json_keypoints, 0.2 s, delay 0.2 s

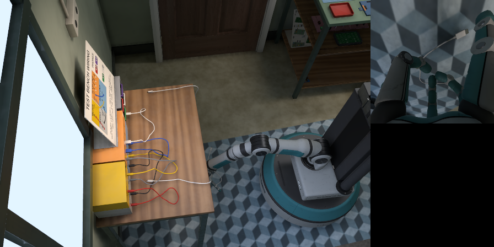R 676 -50 87, 0 0 -100, -27 -96 0, 14, tips 0 -16 130, 108 -35 133, 8 11 130, -8 12 130, -108 -35 134. Base. Camera 878 781 2360, -5 -49 -87, -99 11 0
{"arm": {"points": [675.7, -49.8, 207.1, 680.4, -33.6, 87.1, 671.2, -66.4, 87.1], "thumb": [0.0, -16.3, 129.6], "index": [107.9, -35.1, 133.1], "middle": [8.4, 11.5, 130.0], "ring": [-8.3, 11.9, 130.0], "little": [-107.7, -34.9, 133.8]}, "base": [0.0, 0.0, 0.000]}

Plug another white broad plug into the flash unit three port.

{"arm": {"points": [684.3, -43.5, 163.7, 689.3, -22.6, 43.8, 679.0, -63.6, 43.7], "thumb": [0.0, -18.5, 132.8], "index": [113.1, -37.0, 128.6], "middle": [11.3, 15.0, 133.2], "ring": [-11.3, 15.3, 133.1], "little": [-113.2, -37.1, 128.8]}, "base": [0.2, 0.0, 0.000]}
